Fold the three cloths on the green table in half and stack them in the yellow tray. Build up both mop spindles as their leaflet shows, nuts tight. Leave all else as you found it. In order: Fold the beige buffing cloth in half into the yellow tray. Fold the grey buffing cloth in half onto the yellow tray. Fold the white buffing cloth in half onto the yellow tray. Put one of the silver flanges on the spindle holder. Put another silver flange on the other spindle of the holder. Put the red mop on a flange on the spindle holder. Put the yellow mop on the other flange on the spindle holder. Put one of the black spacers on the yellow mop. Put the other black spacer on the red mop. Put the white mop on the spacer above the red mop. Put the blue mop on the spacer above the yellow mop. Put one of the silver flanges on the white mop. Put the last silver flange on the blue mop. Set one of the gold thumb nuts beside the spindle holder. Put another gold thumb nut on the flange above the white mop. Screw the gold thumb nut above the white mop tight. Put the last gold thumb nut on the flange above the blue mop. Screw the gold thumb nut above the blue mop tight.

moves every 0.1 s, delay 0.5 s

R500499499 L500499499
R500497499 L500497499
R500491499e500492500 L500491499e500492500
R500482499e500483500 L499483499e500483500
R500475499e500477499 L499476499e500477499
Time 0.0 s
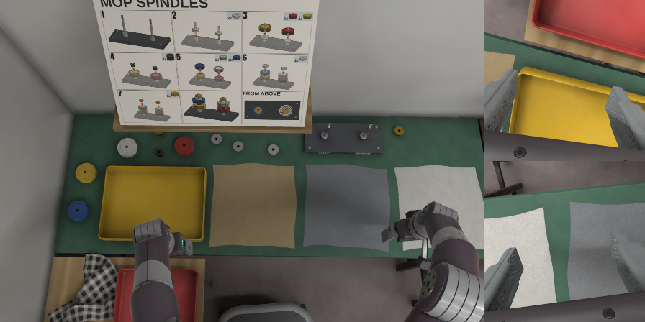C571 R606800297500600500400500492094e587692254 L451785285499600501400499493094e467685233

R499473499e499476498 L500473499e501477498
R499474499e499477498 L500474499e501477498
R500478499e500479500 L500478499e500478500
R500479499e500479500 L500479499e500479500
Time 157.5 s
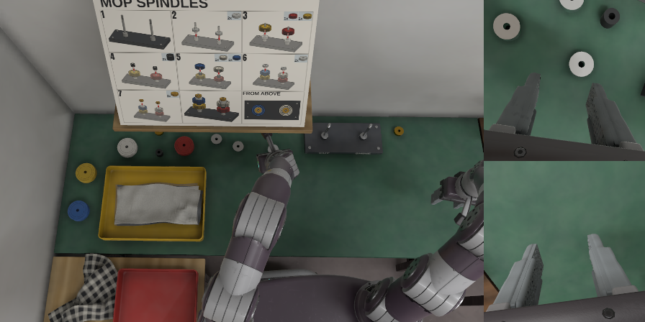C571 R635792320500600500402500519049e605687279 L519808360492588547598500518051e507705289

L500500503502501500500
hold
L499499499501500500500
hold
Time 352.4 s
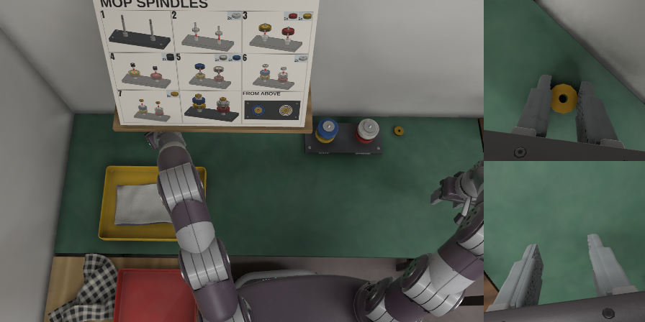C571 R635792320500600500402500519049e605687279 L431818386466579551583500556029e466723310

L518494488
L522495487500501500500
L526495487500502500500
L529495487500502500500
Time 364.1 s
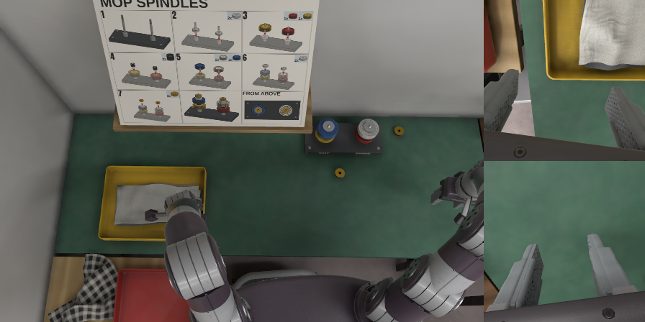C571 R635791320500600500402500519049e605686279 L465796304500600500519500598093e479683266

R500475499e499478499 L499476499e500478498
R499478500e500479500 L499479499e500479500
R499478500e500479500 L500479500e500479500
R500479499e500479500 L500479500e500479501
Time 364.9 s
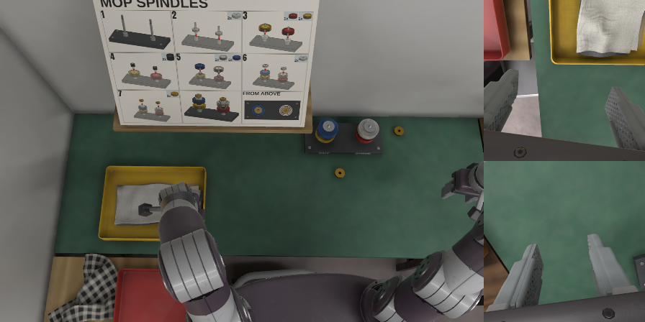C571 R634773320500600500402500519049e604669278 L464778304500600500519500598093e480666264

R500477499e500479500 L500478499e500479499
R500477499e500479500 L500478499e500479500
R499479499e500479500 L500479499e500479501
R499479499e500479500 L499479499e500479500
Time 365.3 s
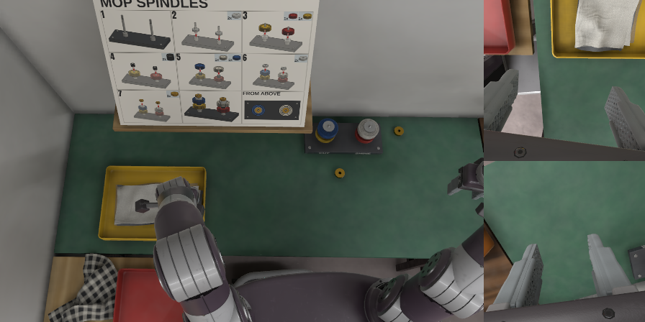C571 R635764320500600500402500519049e604660278 L464769304500600500519500598093e480657265

R500479499e500479500 L499479499e500479500
R500478499e500479500 L500479499e500479500
R500479499e500479501 L500479499e500479501
R499481499e501480502 L500481499e499479502
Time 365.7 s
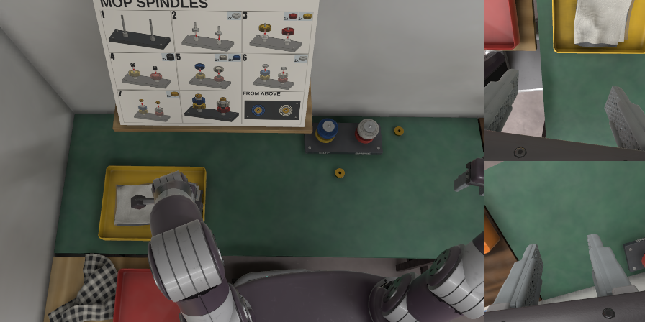C571 R635755320500600500402500519049e604651278 L465760304500600500519500598093e480648264

R499484499e502481503 L499485499e497481505
R499489499e502487503 L499490500e498487504
Le499494502
R500499499
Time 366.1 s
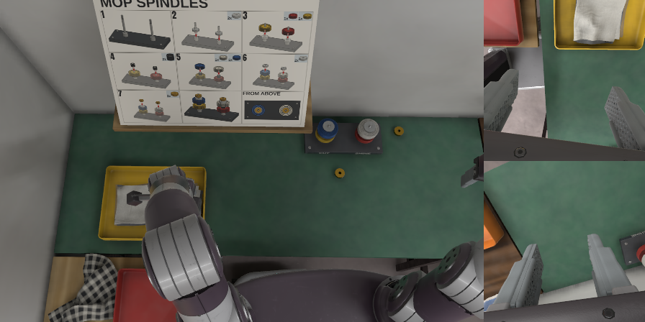C571 R635747320500600500402500519049e604643278 L465751304500600500519500598093e480639264

hold
hold
hold
B503496500
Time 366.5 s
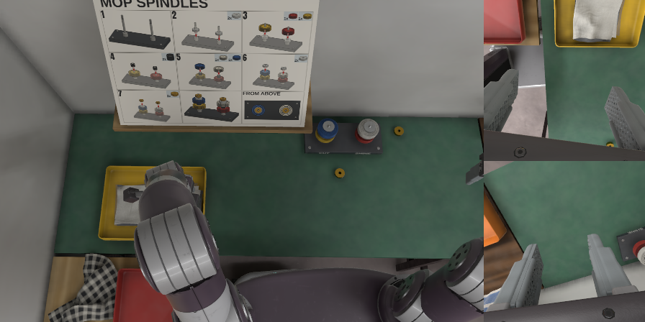C571 R634742320500600500402500519049e605637279 L464747304500600500519500598093e479634266

L500499499 B509485500
B515475500
B517473500
B512481500
hold
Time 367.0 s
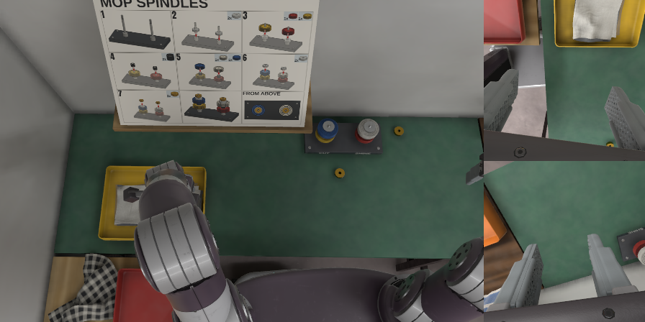C571 R635742320500600500402500519049e605637279 L464747304500600500519500598093e480634267

hold
hold
hold
hold
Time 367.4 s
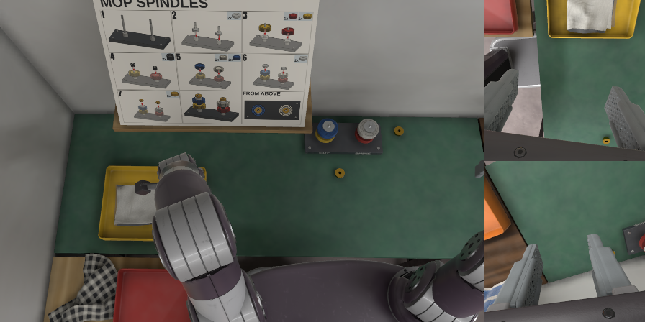C571 R642742325500600500402500519049e613637285 L472747309500600500519500598093e487633272

hold
R503501502
hold
hold
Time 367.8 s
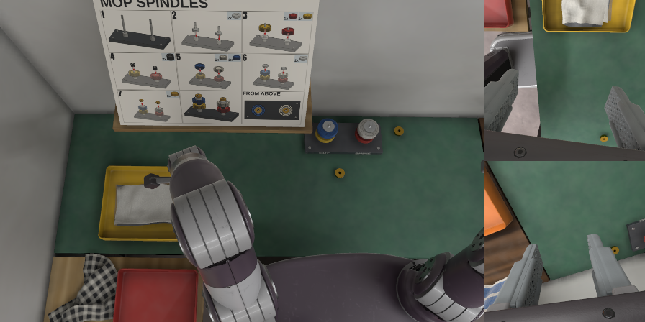C571 R643741325500600500402500519049e614637286 L473747309500600500519499598093e489633273

hold
R498502501
R498506505500499500500
R497511509
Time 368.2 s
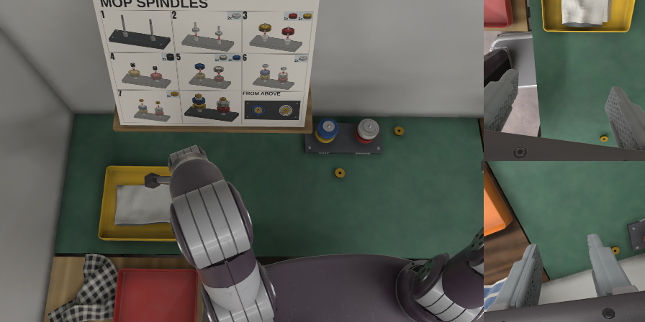C571 R645743327499600500402500519049e615637286 L475747311500600500519500598093e489633273

R495516512500498500500
R492522517500498500500
R490527521501497500500
R489531525501497500500
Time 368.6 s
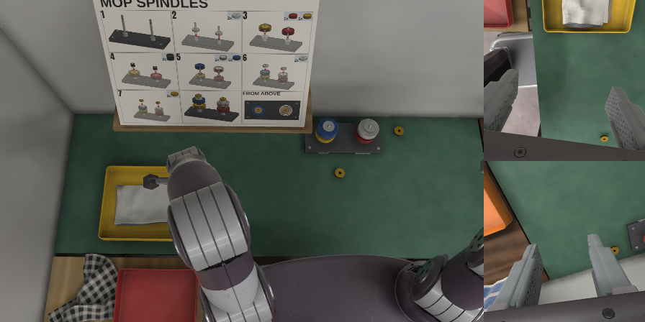C571 R644743327500600500402500519049e615637286 L474747310500600500519500598093e489633273

R488535528501497500500
R488536529501496500500
R488536529501496500497
R488536528501496500500
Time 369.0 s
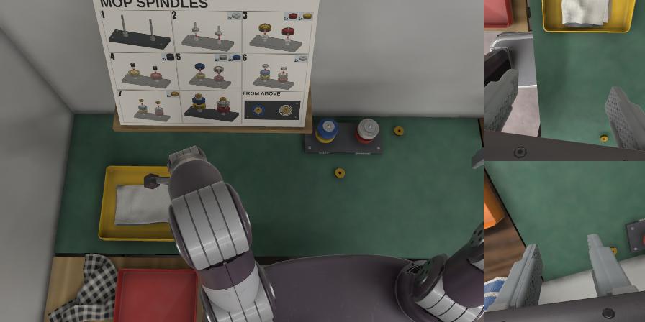C571 R642750332500600499401500516049e616641293 L474747311500600500519500598093e489633273

R487537528501496500500
R487537529501496500500
R488536529501497499500
R488535529501497499500
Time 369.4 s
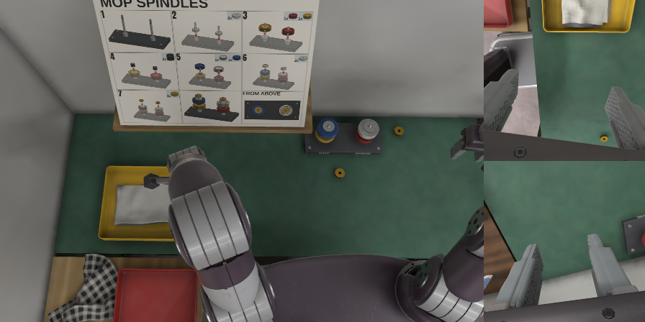C571 R637766345500600499401500511049e618655309 L474747311500600500519500598093e489633273

R489534527501497500500
R489532525502497500500
R490529523
R491527521501499500500
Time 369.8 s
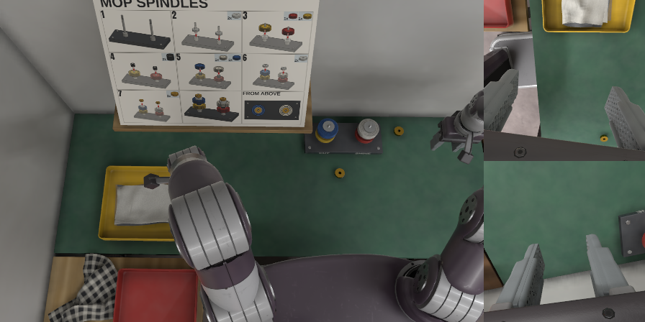C571 R631782358500600499400500505046e617669321 L474747311500600500519500598093e489633273

R492525519501499500500
R493522516
R494518514
R495514511
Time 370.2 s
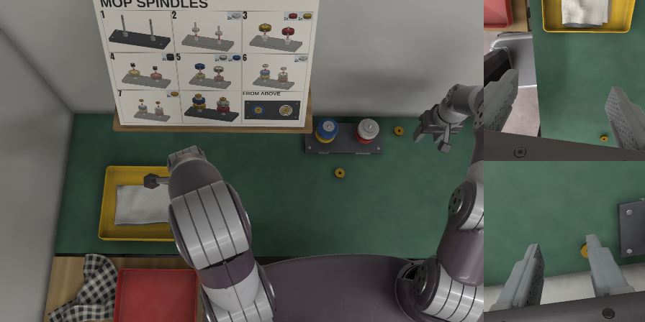C571 R627795367500600499400500502046e615681328 L474747311500600500519500598093e489633273

R496511508
R497507506
R498504504
hold
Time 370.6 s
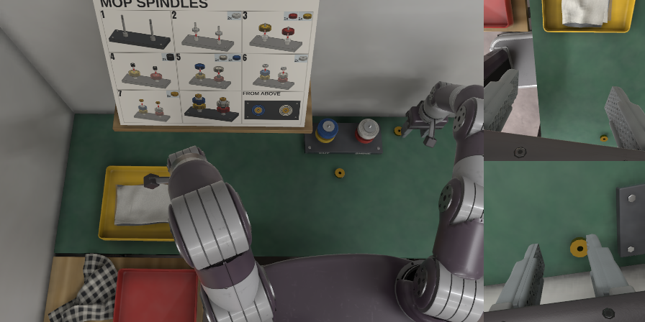C571 R624806375500600499400500500046e613695332 L474747311500600500519500598093e489633273

hold
hold
hold
hold
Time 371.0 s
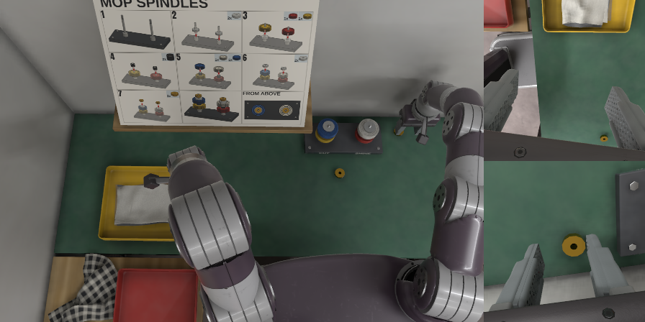C571 R622811380500600500400500500046e612702334 L474747311500600500519500598093e489633273

hold
R500499499
R501499499
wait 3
R499500499
R499501500
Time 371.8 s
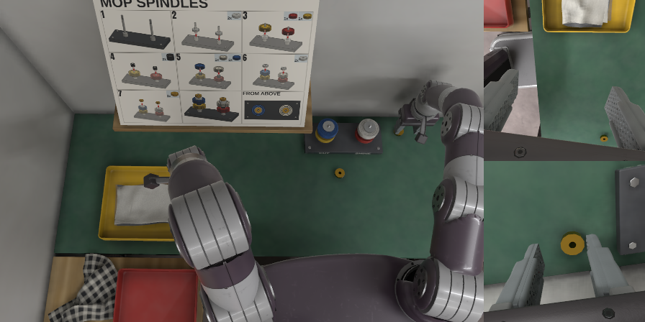C571 R622812380500600500400500500046e612703334 L474747311500600500519500598093e489633273

R498502500500501500500
R498502500
R497503500500501500497
R497504501500501500500
R497504501500502500500
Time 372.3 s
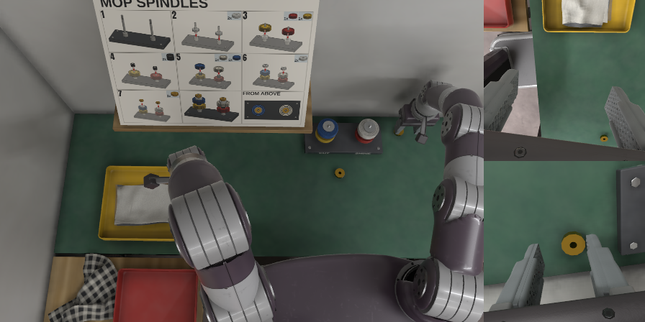C571 R622812380500600500400500500046e612703334 L474747311500600500519500598093e489633273

R497504501
R497504500
R498504500500501500500
R499504500
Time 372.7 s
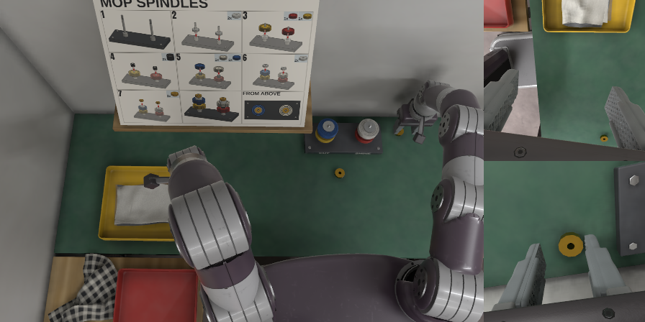C571 R621813381500600500400500502043e611704334 L474747311500600500519500598093e489633273

R499504500
R499504499
R499503499
R500503499
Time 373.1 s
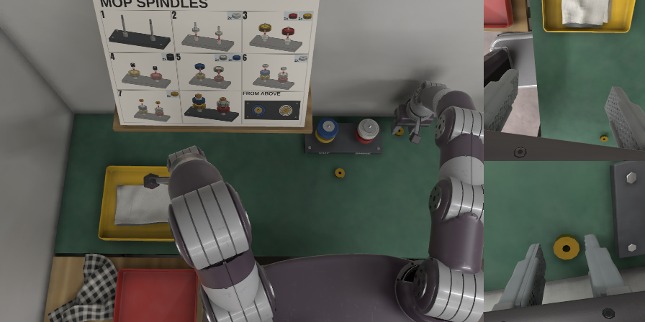C571 R620816381500600500400500504043e610708334 L474747311500600500519500598093e489633273

R500503500
R500503499
R500503499
R500503499
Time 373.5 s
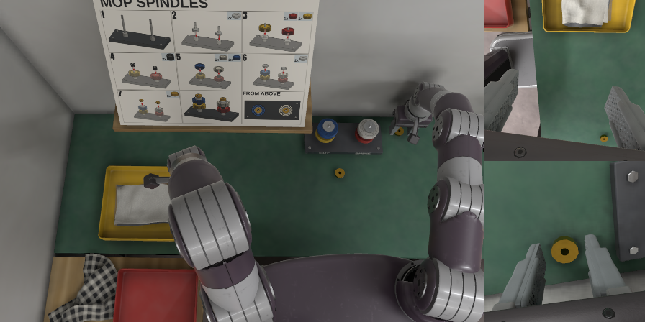C571 R620818382500600500400500504043e610710334 L474747311500600500519500598093e489633273

hold
R500500499
R500500499
R500501499
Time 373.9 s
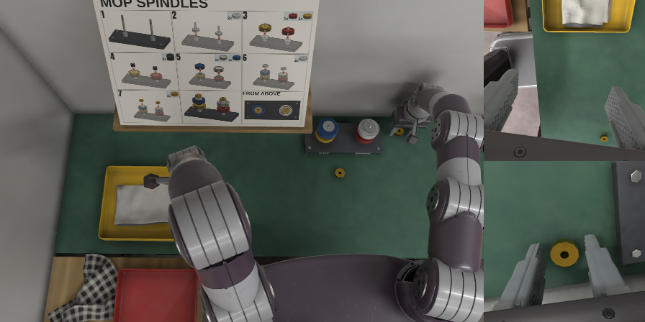C571 R620820382500600500400500504043e610712334 L474747311500600500519500598093e489633273

R500501499
R500501499
hold
R499501499
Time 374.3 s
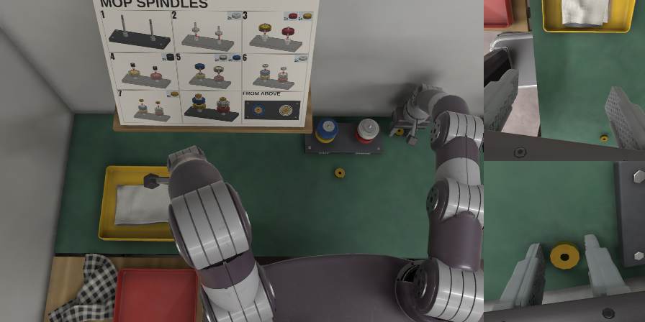C571 R620820382500600500400500504043e610713334 L474747311500600500519500598093e489633273

hold
R500501499
hold
R500500499
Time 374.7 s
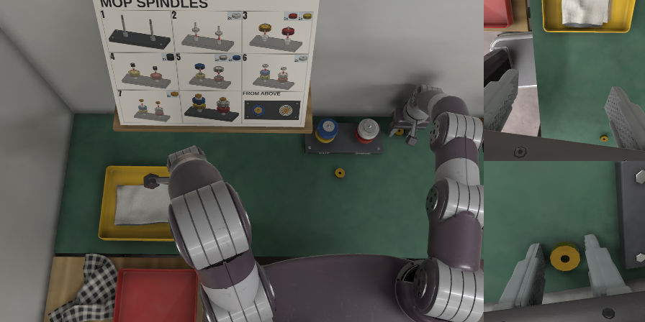C571 R620821382500600500400500504043e610714334 L474747311500600500519500598093e489633273

R500500499
hold
hold
R500498499
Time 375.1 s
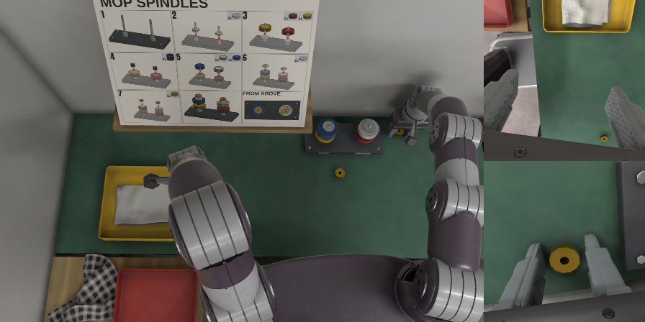C571 R620822382500600500400500504043e610714334 L474747311500600500519500598093e489633273

R500497499501501500460
R499497499501501500460
R499498499500500500460
hold
hold
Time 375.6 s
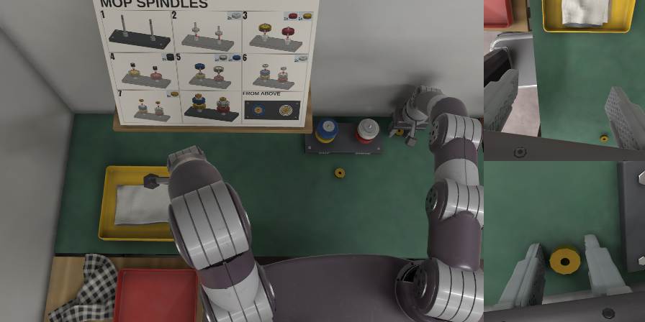C571 R620822382500600500400500504043e610715334 L474747311500600500519500598093e489633273

R500499499500500500472
hold
hold
hold
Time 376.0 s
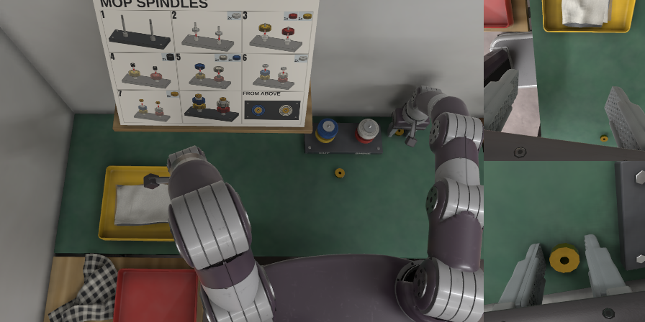C571 R620822382500600500400500505035e610714334 L474747311500600500519500598093e489633273

hold
R500497499
R500494499
R500489498
R500485496
R500479495500498500500
R499474494500496500500
R498468493500493500500
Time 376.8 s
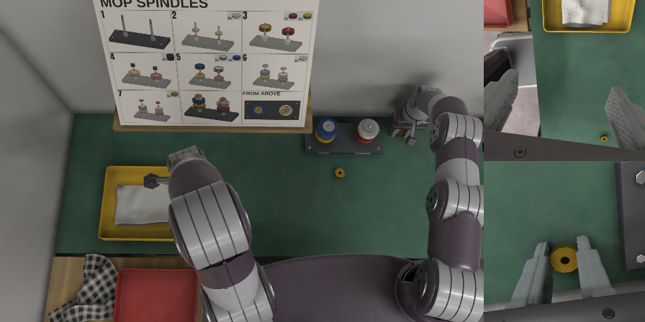C571 R620821382500600500400500505028e610713334 L474747311500600500519500598093e489633273

R498465491499490500500
R497463491499488500500
R496463491499486500500
R494465492500485500500
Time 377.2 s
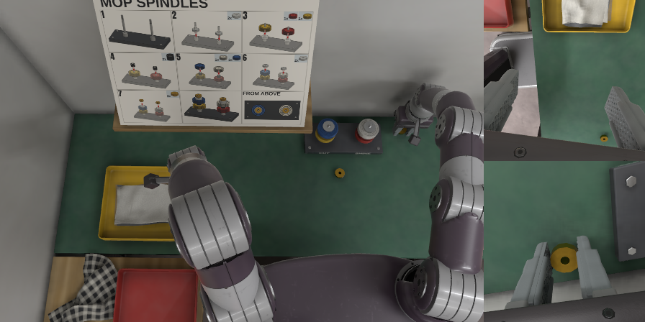C571 R620815380500600500400500503028e610707334 L474747311500600500519500598093e489633273

R492470493499485500500
R489476495499484500500
R487481497499484500500
R485484498500483500500
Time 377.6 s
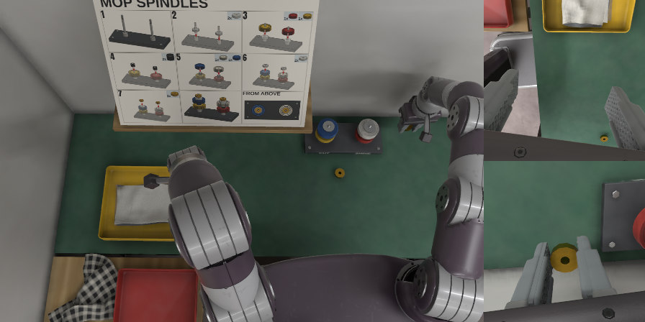C571 R619800377500600501401500488028e610692333 L474747311500600500519500598093e489633273

R485486499500483500500
R484488499500483501500
R483489499500484501500
R480493499500484500500
